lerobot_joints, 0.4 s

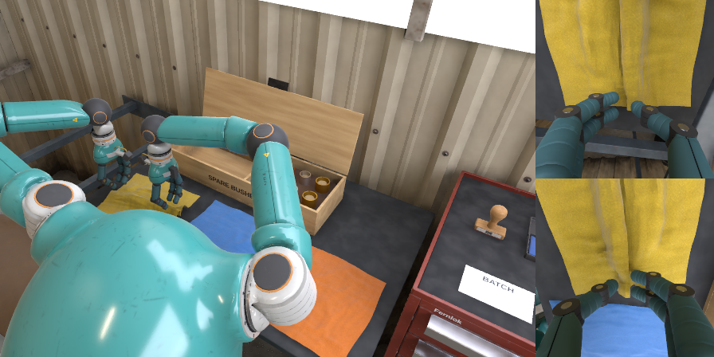R joints 135 10 -85 76 105 -81 101, 391 198 54, 0 0 -100, 99 -13 0, 15, tips 0 -17 146, 12 16 147, -12 15 147. L joints 116 110 -89 123 -79 79 -149, 408 386 55, 1 0 -100, -99 12 -1, 15, tips 0 16 145, 12 -15 147, -12 -15 147. Torso joints 355. Base. Camera -280 -339 789, 74 27 -62, 36 -93 2
{"right_j1.pos": 135.4, "right_j2.pos": 10.0, "right_j3.pos": -85.4, "right_j4.pos": 76.3, "right_j5.pos": 105.5, "right_j6.pos": -81.0, "right_j7.pos": 100.8, "right_grip.pos": 12, "right_thumb_x.pos": 0.0, "right_thumb_y.pos": -16.8, "right_thumb_z.pos": 145.8, "right_index_x.pos": 11.5, "right_index_y.pos": 15.6, "right_index_z.pos": 146.9, "right_middle_x.pos": -11.5, "right_middle_y.pos": 15.2, "right_middle_z.pos": 146.6, "left_j1.pos": 115.9, "left_j2.pos": 109.9, "left_j3.pos": -89.4, "left_j4.pos": 123.1, "left_j5.pos": -79.1, "left_j6.pos": 79.0, "left_j7.pos": -149.3, "left_grip.pos": 12, "left_thumb_x.pos": 0.0, "left_thumb_y.pos": 16.5, "left_thumb_z.pos": 145.2, "left_index_x.pos": 11.5, "left_index_y.pos": -15.4, "left_index_z.pos": 146.6, "left_middle_x.pos": -11.5, "left_middle_y.pos": -15.2, "left_middle_z.pos": 146.7, "t1.pos": 355.3, "forward.pos": 0.0, "left.pos": 0.0, "turn_left.pos": 0.0}

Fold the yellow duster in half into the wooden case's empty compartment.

{"right_j1.pos": 135.0, "right_j2.pos": 9.5, "right_j3.pos": -86.0, "right_j4.pos": 76.1, "right_j5.pos": 104.7, "right_j6.pos": -80.7, "right_j7.pos": 100.4, "right_grip.pos": 27, "right_thumb_x.pos": 0.0, "right_thumb_y.pos": -25.8, "right_thumb_z.pos": 145.8, "right_index_x.pos": 11.5, "right_index_y.pos": 24.6, "right_index_z.pos": 146.9, "right_middle_x.pos": -11.5, "right_middle_y.pos": 25.2, "right_middle_z.pos": 146.6, "left_j1.pos": 114.9, "left_j2.pos": 109.9, "left_j3.pos": -89.8, "left_j4.pos": 123.5, "left_j5.pos": -80.0, "left_j6.pos": 77.7, "left_j7.pos": -148.6, "left_grip.pos": 27, "left_thumb_x.pos": 0.0, "left_thumb_y.pos": 26.5, "left_thumb_z.pos": 145.2, "left_index_x.pos": 11.5, "left_index_y.pos": -25.4, "left_index_z.pos": 146.6, "left_middle_x.pos": -11.5, "left_middle_y.pos": -25.2, "left_middle_z.pos": 146.7, "t1.pos": 355.3, "forward.pos": -0.1, "left.pos": -0.1, "turn_left.pos": 0.0}
